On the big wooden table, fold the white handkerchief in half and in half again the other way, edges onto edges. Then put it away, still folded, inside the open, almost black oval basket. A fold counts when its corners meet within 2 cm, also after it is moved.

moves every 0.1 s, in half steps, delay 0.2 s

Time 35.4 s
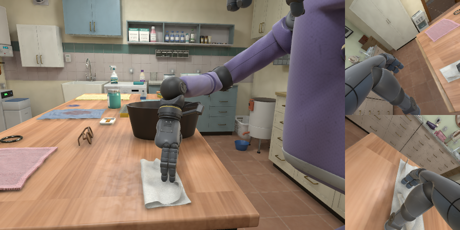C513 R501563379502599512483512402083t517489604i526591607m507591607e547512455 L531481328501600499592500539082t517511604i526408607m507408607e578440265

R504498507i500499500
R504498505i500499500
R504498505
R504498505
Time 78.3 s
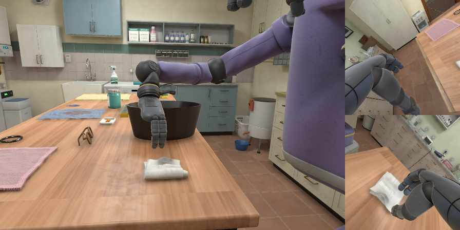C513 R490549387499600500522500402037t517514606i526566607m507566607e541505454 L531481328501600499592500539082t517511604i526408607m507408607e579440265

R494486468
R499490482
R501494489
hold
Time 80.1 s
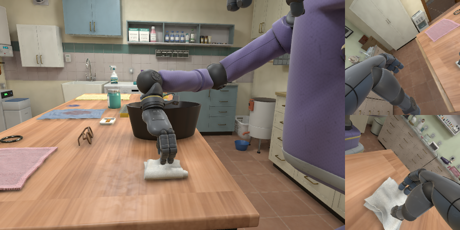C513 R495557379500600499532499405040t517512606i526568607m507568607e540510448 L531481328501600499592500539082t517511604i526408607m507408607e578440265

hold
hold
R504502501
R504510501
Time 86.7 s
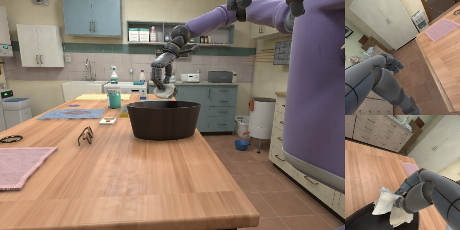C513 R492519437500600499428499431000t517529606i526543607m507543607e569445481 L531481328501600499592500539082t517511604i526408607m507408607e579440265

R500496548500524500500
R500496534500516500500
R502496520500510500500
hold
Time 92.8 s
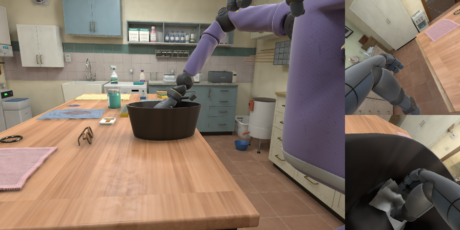C513 R492559451500600500409500458045t517510606i526570607m507570607e554455476 L531481328501600499592500539082t517511604i526408607m507408607e579440265

R504408501
R506402500e545452505
R515404495e541446498
R524410489
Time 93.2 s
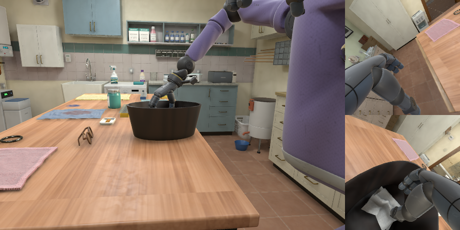C513 R492543451499600500409500458045t517510606i526570607m507570607e562445478 L531481328501600499592500539082t517511604i526408607m507408607e579440265

R528424487499502498500
R528440489
R522458491
R515472493
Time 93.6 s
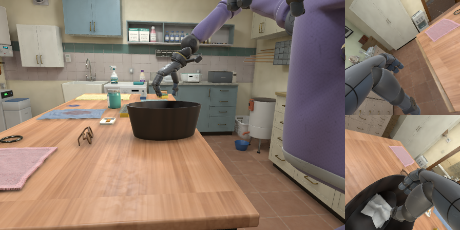C513 R495526450500600500409500458045t517510606i526570607m507570607e571433477 L531481328501600499592500539082t517511604i526408607m507408607e579440265

R510484497
hold
hold
R506498505497498505500
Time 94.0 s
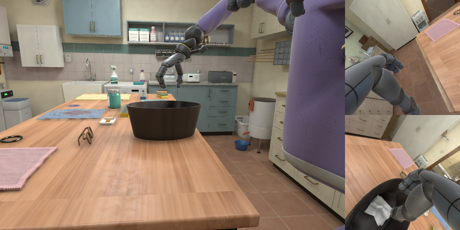C513 R499519449501600500409501459045t517510606i526570607m507570607e576429476 L531481328501600499592500539082t517511604i526408607m507408607e578440265

R511500509497498509500
R515502516493496512500
R520504523492496515500
R522504525491496517500
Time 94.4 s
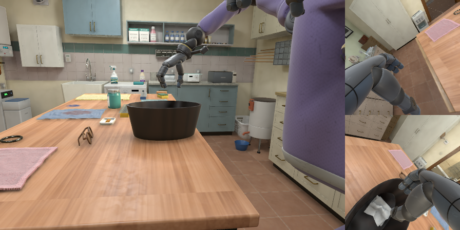C513 R500519450497600498409497458045t517510606i526570607m507570607e579431478 L531481328501600499592500539082t517511604i526408607m507408607e578440265

R522506525491494517500
R522506523491494517500
R521506521491496517500
R522506525491496517500
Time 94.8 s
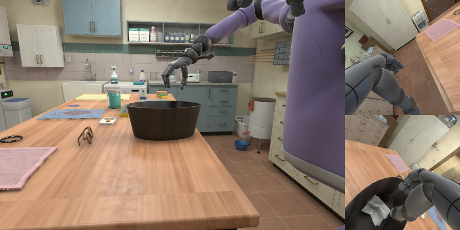C513 R503520454487599492412485456045t517510606i526570607m507570607e592444486 L531481328501600499592500539082t517511604i526408607m507408607e579440265

R522506525491494517500
R524508524489494520500e554578500
R525510526490494522500e550588493
R525510528488492522500e548594487
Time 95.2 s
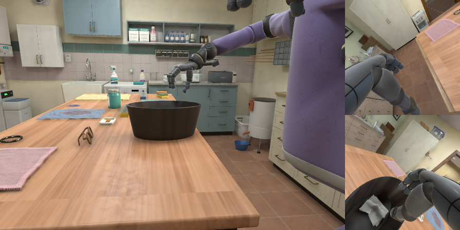C513 R507522459473595483418468453045t517510606i526570607m507570607e605461489 L531481328501600499592500539082t517511604i526408607m507408607e578440265

R521506521491494517500e533576486 Le499500502
R514502512493496512500e520544490
R507500504e509518495
Re498510499
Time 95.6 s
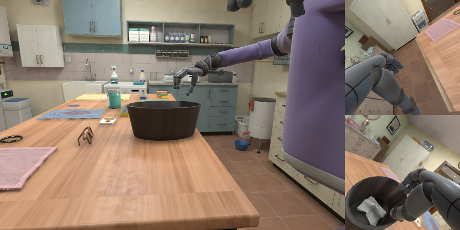C513 R510524464460588474426452453045t517510606i526570607m507570607e615479486 L531481328501600499592500539082t517511604i526408607m507408607e578441265

R502496499
hold
Rt500505500i500495500m500495500
R499496496501502498500
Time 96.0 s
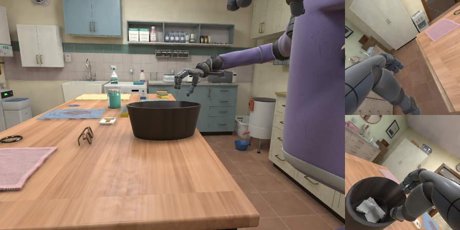C513 R511524465458586472428450453045t517510606i526570607m507570607e616482485 L531481328501600499592500539082t517511604i526408607m507408607e578440265

R491494492505502494500t500505500i500495500m500495500
R483490484509504487500t500504500i500495500m500495500
R472488477511508482500t500504500i500496500m500496500
R467490473513508479500t500501500m500499500
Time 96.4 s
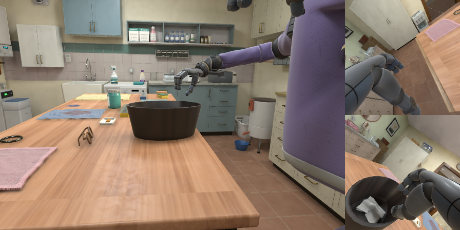C513 R510524465460588474426452453036t517514606i526566607m507566607e615480486 L531481328501600499592500539082t517511604i526408607m507408607e578441265

R465488473512508478500t500508498i500494498m500496499
R467488473512508478500t500503499i500497499m500498499e422420499
R468492472511508480500t500501500i500501500m500501500e427434493
R471494473511508482500t500498501i500502501m500502501e427442487
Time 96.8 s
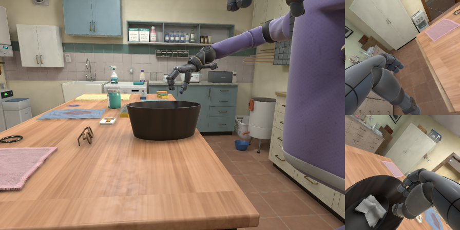C513 R503523460473595484417468454028t517518606i526561606m507561606e602461489 L531481328501600499592500539082t517511604i526408607m507408607e578440265

R471502473511508480500e426452483
R465518469509506481500
R466538471509506481500
R480560483508504485500
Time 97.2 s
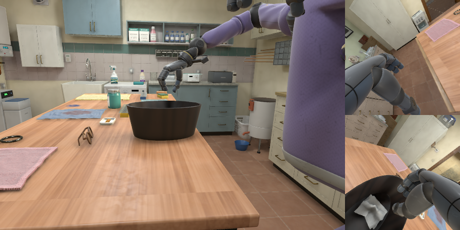C513 R497523455487599494411486457027t517519606i526562607m507562607e586449486 L531481328501600499592500539082t517511604i526408607m507408607e578440265

R494574494505502490500
R502576499503500495500
R504576499501500498500
R502572499
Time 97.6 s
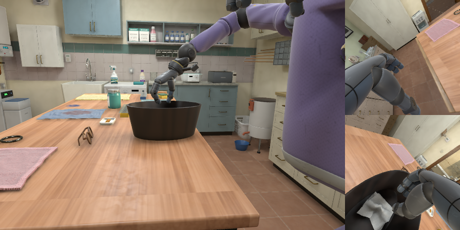C513 R492534451498600499409498459027t517519606i526562607m507562607e572452484 L531481328501600499592500539082t517511604i526408607m507408607e578440265

R502564499
R502548501
R504536501
R504530499
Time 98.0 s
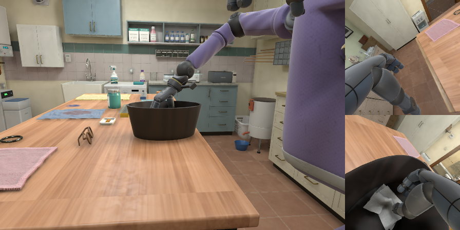C513 R492552451500600500409500459027t517519606i526562607m507562607e566460483 L531481328501600499592500539082t517511604i526408607m507408607e578440265

R503528497
R502522499
R502514499
hold
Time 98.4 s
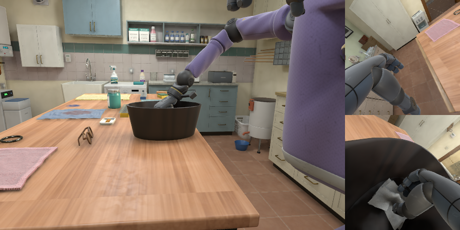C513 R492560451500600500409500459027t517519606i526562607m507562607e564465483 L531481328501600499592500539082t517511604i526408607m507408607e578440265

R503500497
hold
hold
R504496499
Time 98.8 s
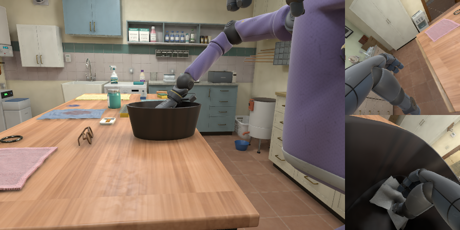C513 R492562451500600500409500459027t517519606i526562607m507562607e563467482 L531481328501600499592500539082t517511604i526408607m507408607e578440265

hold
hold
R505496496
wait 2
Rt500504500i500497500m500497500
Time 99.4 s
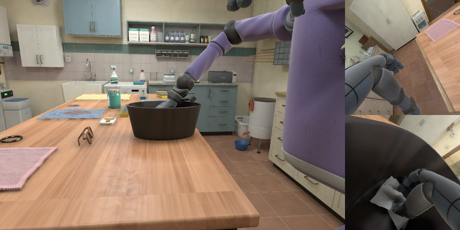C513 R492562451500600500409500459027t517519606i526562607m507562607e563467482 L531481328501600499592500539082t517511604i526408607m507408607e578440265

Rt500506500i500494500m500494500
Rt500506500
Rt500505500i500494500m500494500
Rt500505500i500494500m500494500
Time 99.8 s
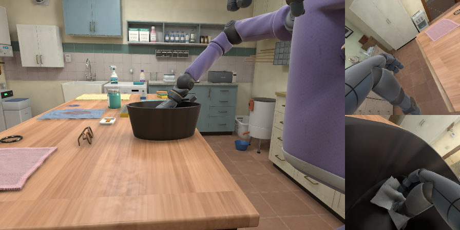C513 R492562451500600500409500459022t517522606i526559607m507559607e563467482 L531481328501600499592500539082t517511604i526408607m507408607e578440265

Rt500505500i500494500m500494500
Rt500505500i500494500m500494500
Rt500505500i500494500m500494500
Rt500505500i500494500m500494500
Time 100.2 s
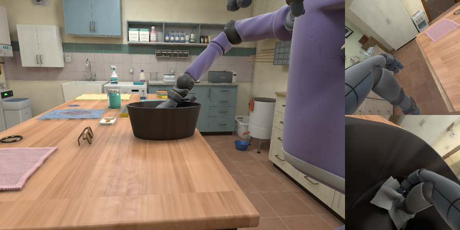C513 R492562451500600500409500459006t517529606i526551607m507551607e563467482 L531481328501600499592500539082t517511604i526408607m507408607e578440265

Rt500506500i500494500m500494500
Rt500508499i500493499m500493499
Rt501512496i500492496m500494497
Rt502525490i500484491m500490495
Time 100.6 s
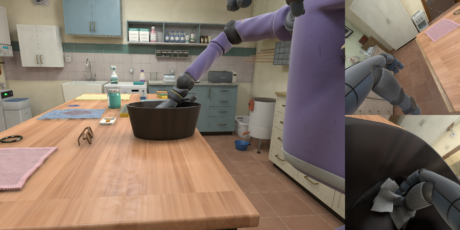C513 R492562451500600500409500459001t517530607i526546608m507546608e563467482 L531481328501600499592500539082t517511604i526408607m507408607e578440265

Rt504534483i500478486m500486492
Rt504535483i500477486
hold
hold
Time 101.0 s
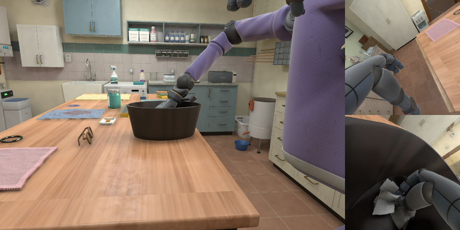C513 R492562451500600500409500459000t517531607i526545608m507545608e563467482 L531481328501600499592500539082t517511604i526408607m507408607e578440265

R504492499500496500500
R504486499500492500500
R504480501502488499500
R504476501502484499500
R504470501500480500500
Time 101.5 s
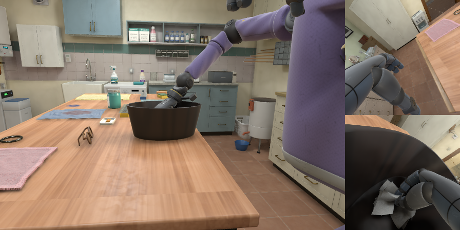C513 R492561451500600500411500455000t517531607i526545608m507545608e563466482 L531481328501600499592500539082t517511604i526408607m507408607e578440265

R506470500500478500500
R506474498500480500500
R504480499500486500500
R502488499500492500500
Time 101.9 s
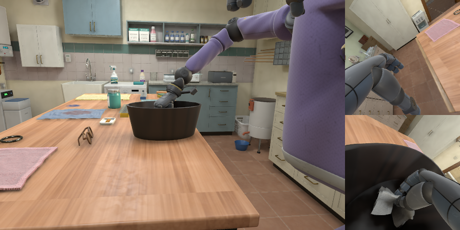C513 R493555451500600500418500442000t517531607i526545608m507545608e565464483 L531481328501600499592500539082t517511604i526408607m507408607e578440265

hold
hold
hold
hold
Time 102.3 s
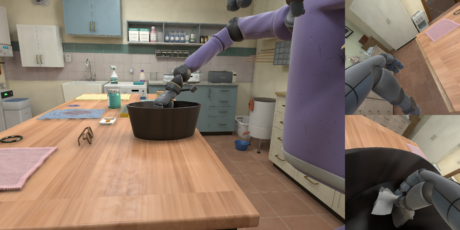C513 R493554451500600500421500438000t517531607i526545608m507545608e566464483 L531481328501600499592500539082t517511604i526408607m507408607e578440265

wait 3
R500502500500506500500
R498506499501512502500
R495510497501518502500
R495510497501520502500
R496510499500518500500
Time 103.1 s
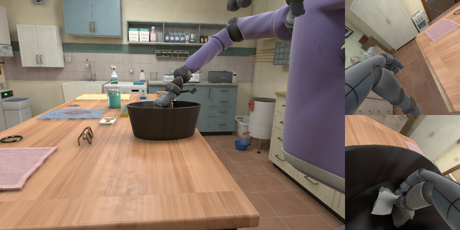C513 R492555451500600500418500443000t517531607i526545608m507545608e565464483 L531481328501600499592500539082t517511604i526408607m507408607e578440265

R497506497498516501500
R499502496
hold
hold
